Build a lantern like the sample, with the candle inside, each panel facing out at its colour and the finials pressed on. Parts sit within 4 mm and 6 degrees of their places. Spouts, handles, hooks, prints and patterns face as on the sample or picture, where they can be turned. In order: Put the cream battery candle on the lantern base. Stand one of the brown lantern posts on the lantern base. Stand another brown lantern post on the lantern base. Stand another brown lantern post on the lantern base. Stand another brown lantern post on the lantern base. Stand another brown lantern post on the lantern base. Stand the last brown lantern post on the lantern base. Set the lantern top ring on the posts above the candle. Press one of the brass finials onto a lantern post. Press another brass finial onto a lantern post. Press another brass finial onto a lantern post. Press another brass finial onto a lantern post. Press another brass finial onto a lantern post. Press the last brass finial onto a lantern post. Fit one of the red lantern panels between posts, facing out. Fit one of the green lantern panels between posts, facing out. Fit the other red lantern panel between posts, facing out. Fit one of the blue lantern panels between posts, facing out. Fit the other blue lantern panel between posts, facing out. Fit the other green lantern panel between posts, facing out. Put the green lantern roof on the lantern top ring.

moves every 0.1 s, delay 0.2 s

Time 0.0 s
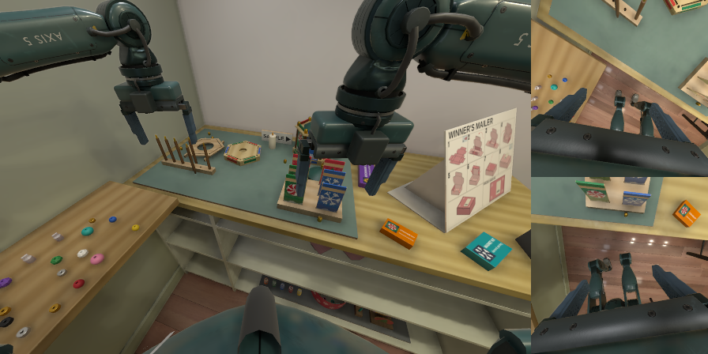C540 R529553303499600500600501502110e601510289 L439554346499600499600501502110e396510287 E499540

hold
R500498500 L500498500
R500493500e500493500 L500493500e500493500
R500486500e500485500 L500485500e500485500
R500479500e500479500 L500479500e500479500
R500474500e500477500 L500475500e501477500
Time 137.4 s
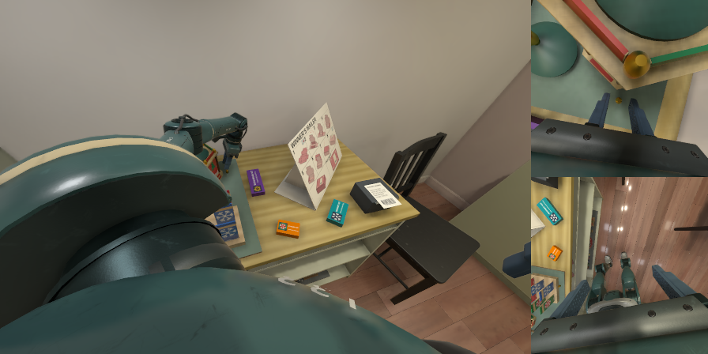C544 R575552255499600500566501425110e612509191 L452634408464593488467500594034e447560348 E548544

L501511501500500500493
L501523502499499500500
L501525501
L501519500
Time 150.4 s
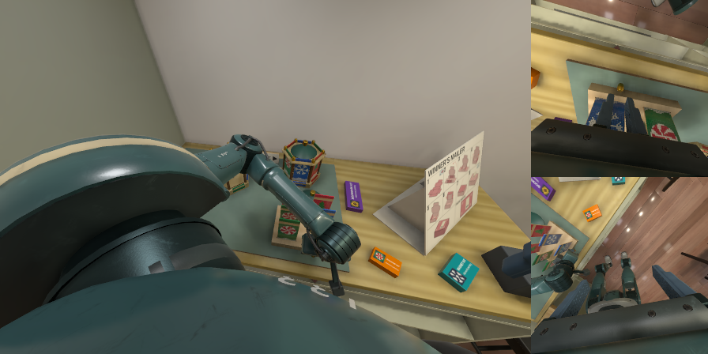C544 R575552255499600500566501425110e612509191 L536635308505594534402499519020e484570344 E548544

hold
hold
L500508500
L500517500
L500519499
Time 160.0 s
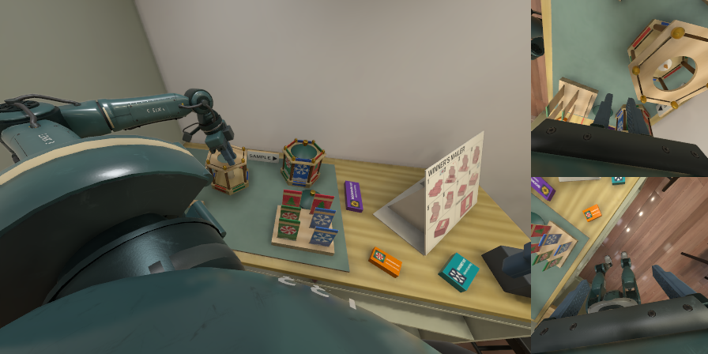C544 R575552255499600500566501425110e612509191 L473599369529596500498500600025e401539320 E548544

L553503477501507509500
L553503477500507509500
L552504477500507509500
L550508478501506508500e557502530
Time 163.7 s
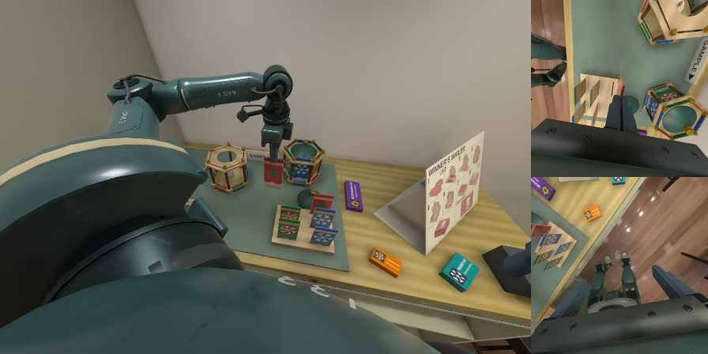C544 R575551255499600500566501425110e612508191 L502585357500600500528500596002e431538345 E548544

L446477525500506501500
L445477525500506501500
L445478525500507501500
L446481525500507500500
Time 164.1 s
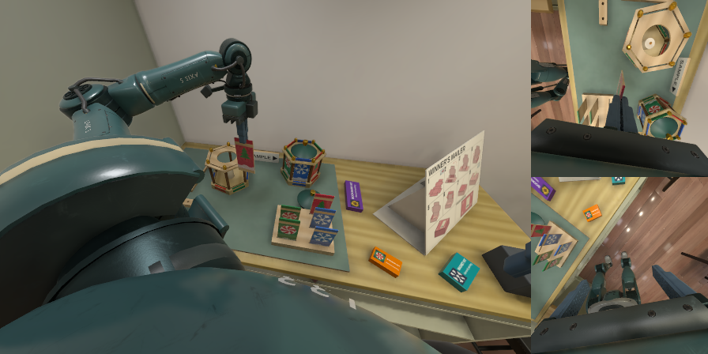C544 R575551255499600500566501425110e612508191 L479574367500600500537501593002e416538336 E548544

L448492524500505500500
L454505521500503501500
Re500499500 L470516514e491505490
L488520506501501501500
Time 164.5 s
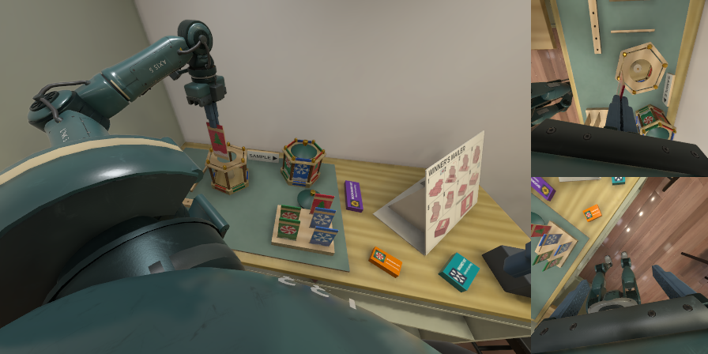C544 R575551255499600500566501425110e612508191 L457569377500600499544501590002e408539328 E548544

L499514502
hold
hold
hold
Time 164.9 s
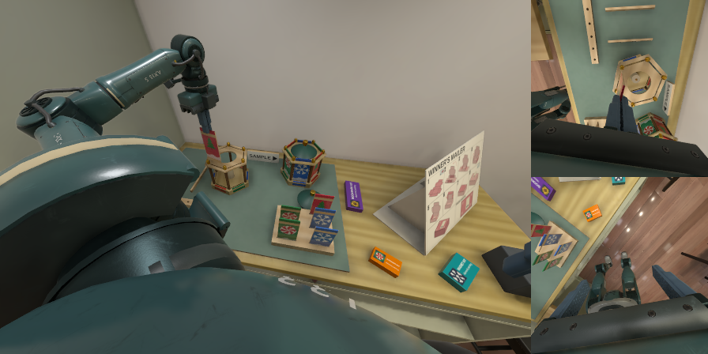C544 R575552255499600500566501425110e612508191 L451576380499600500545501589002e405540325 E548544

L500503499
L501507498500500499500
L500510499
L500511500
L500511500
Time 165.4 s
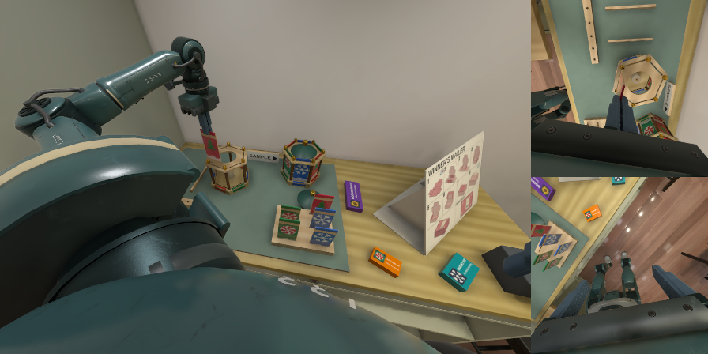C544 R575552255499600500566501425110e612508191 L452577379500600500545500589002e405540325 E548544

L500510500
L500506500
hold
L500500500
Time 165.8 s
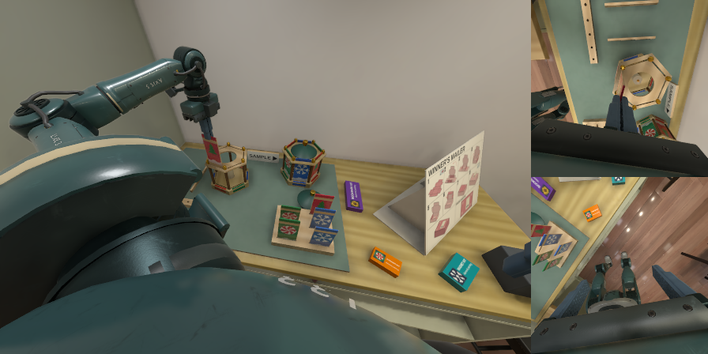C544 R575552255499600500566501425110e612508191 L452582379500600500545500589002e404540324 E548544

hold
L500502500
L500511500
L500522500
L499534501
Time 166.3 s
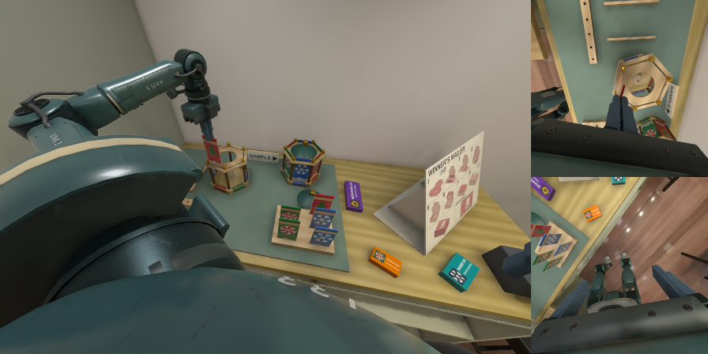C544 R575552255499600500566501425110e612508191 L452583379500600500545500589002e404540324 E548544

L499542501
Re500500501 L499542501e500502501
L500536501500500500500e502503502
L501526501
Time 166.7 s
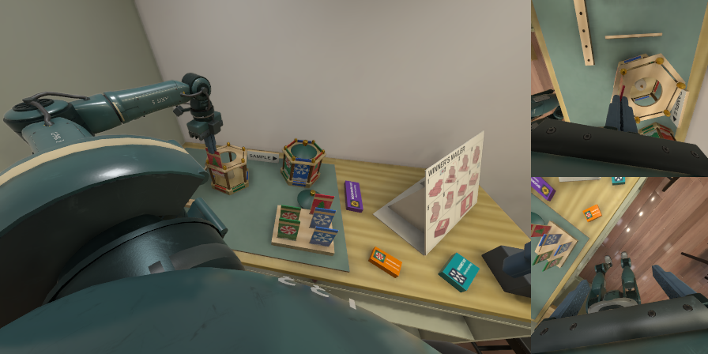C544 R575552255499600500566501425110e612509191 L451600379500600499545501589002e403540323 E548544

L500517500
L500507499
L500502499
hold
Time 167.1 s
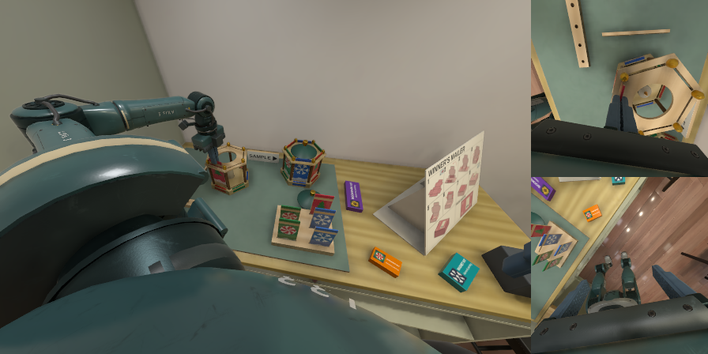C544 R575552255499600500566501425110e612509191 L452608380501600499545501589002e404541324 E548544

hold
L500500500
L501502500499500500500
L501503500
L501504500
L500505500
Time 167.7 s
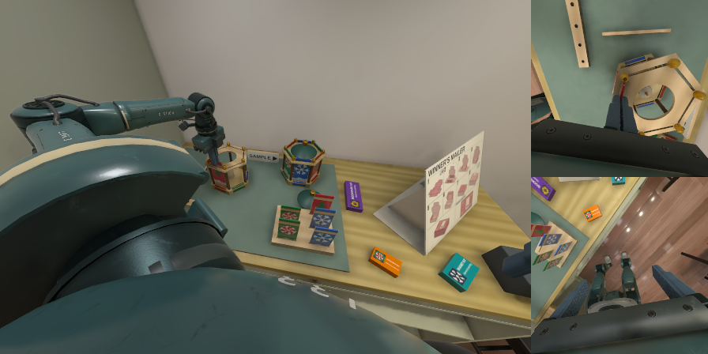C544 R575552255499600500566501425110e612509191 L452609379501600499545501589002e404541324 E548544

L500505500
L500505500
L500505500
hold
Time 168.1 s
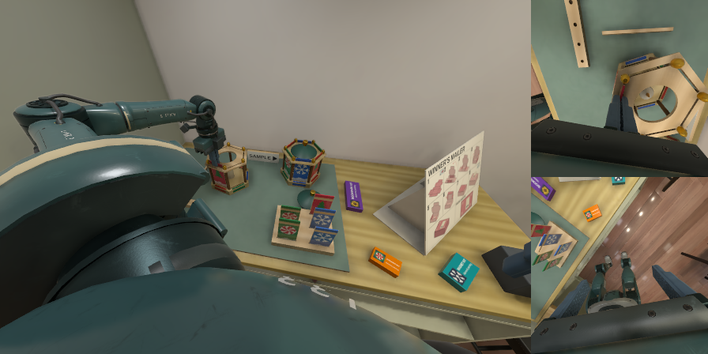C544 R575552255499600500566501425110e612509191 L452611379501600498545501589002e405541324 E548544

hold
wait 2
L500501500500500500513
hold
hold
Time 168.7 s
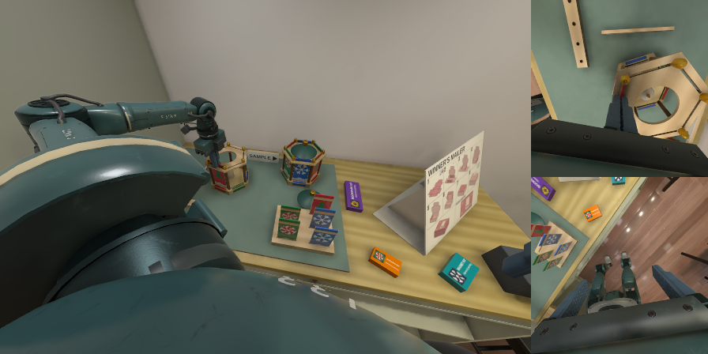C544 R575552255499600500566501425110e612509191 L452612379501600498545501589002e405540325 E548544

hold
L500500500
hold
L500495500500500500510
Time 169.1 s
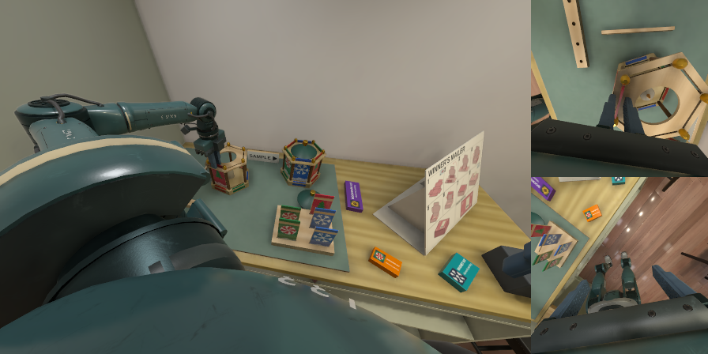C544 R575552255499600500566501425110e612509191 L452612379501600498545501589015e405540325 E548544

L500485500
L509477494500499500500
L524475484500498500500
L538480475500496500500
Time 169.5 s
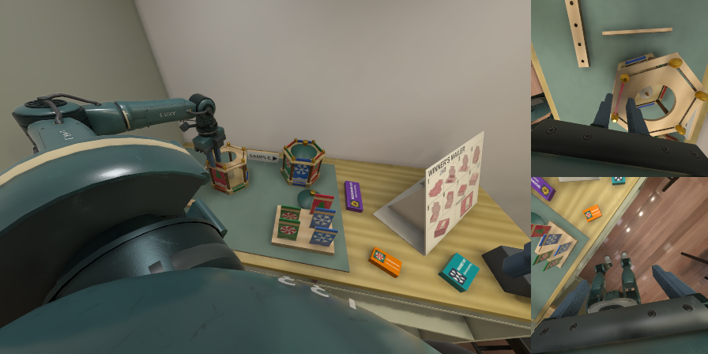C544 R575552255499600500566501425110e612509191 L452608379501600498545501589025e404540324 E548544

L545489470500495499500
L547496468500494499500
L548499468500494500500
L549500467500494500500
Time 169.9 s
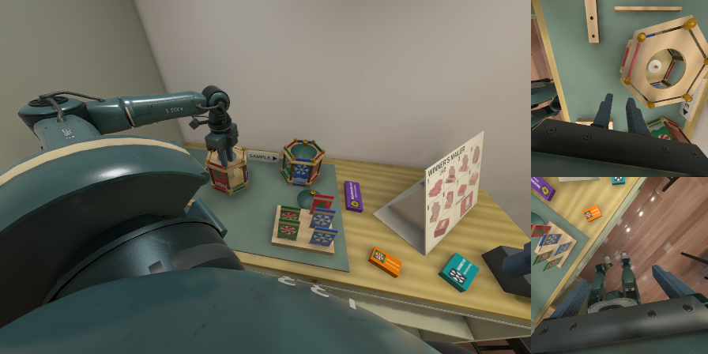C544 R575552255499600500566501425110e612509191 L468601368501600499540501592025e406540326 E548544

L549500467500493499500
L548501467499493499500
L548501467499494499500
Re500500500 L549501467500494500500e540497526
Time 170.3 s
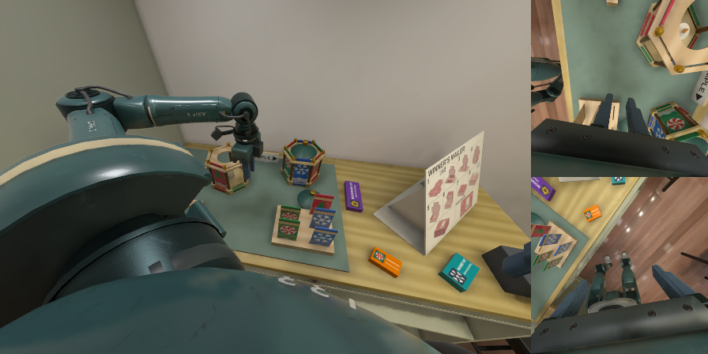C544 R575552255499600500566501425110e612509191 L488601354501600499531500595025e414540334 E548544

L549502467500493500500
L546506470500494499500
L541514471499496499500
L530518479
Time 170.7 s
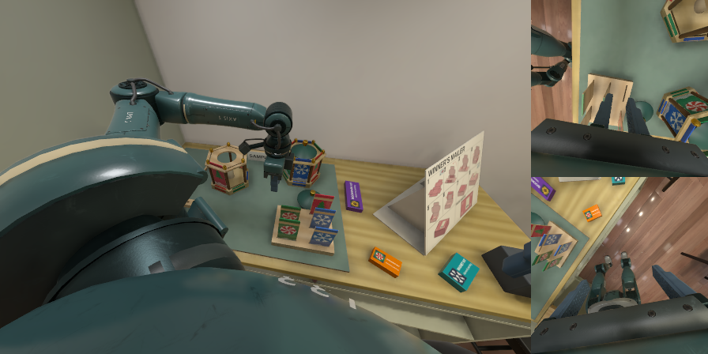C544 R575552255499600500566501425110e612509191 L508601341500600499522501598025e431539345 E548544

L515520490
L505515497
L500508499
hold
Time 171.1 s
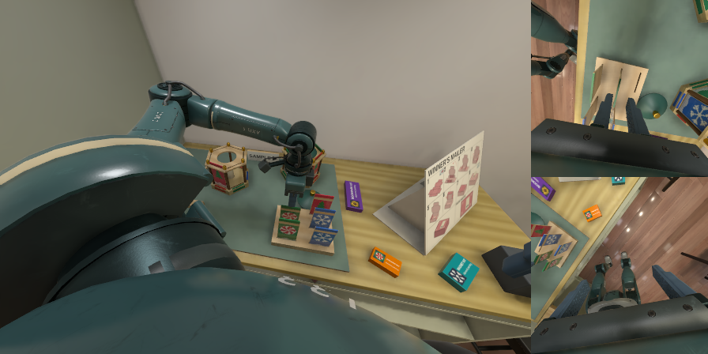C544 R575552255499600500566501425110e612509191 L518609334500600499520501598025e447542350 E548544

hold
hold
L499506500500499501500
L499511500
L499513500501500501500
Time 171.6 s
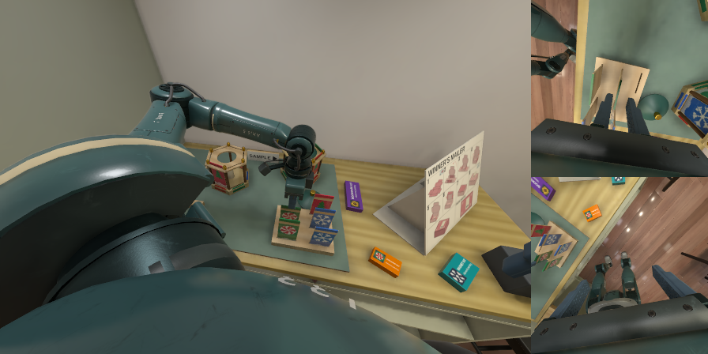C544 R575552255499600500566501425110e612509191 L518610333501600499520501598025e446542350 E548544

L500510501
L500506500
hold
hold
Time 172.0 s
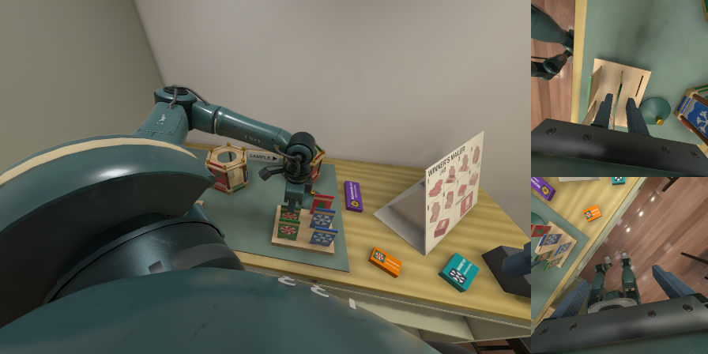C544 R575552255499600500566501425110e612509191 L518615334499600500519500598025e448544351 E548544

L500500500500500500475
hold
hold
hold
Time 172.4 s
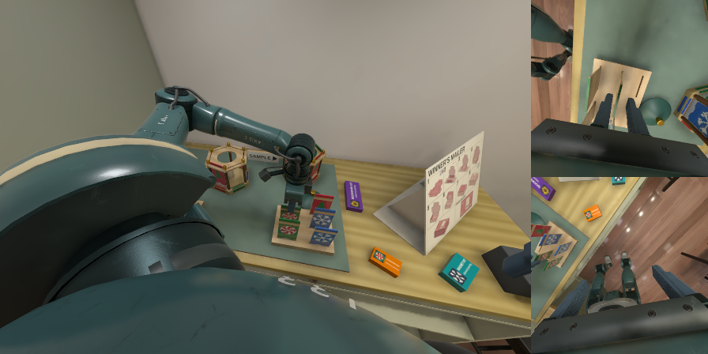C544 R575552255499600500566501425110e612509191 L518615333499600500519500598022e448544351 E548544

hold
hold
hold
hold
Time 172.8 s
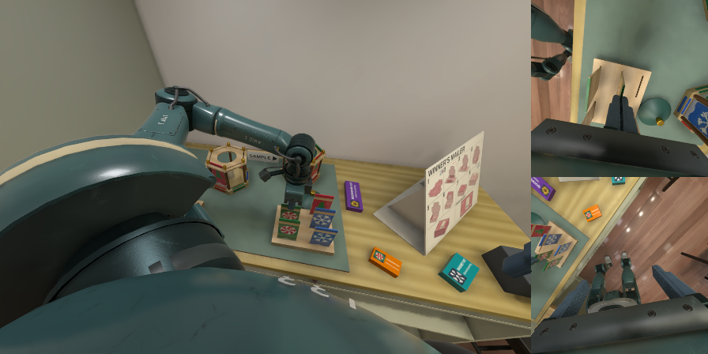C544 R575552255499600500566501425110e612509191 L518615333499600500519500598002e448544351 E548544

L500489500e500494500
L499477501e495488500
L494464506500498500500
L487457512499495500500
L477459522500490500500
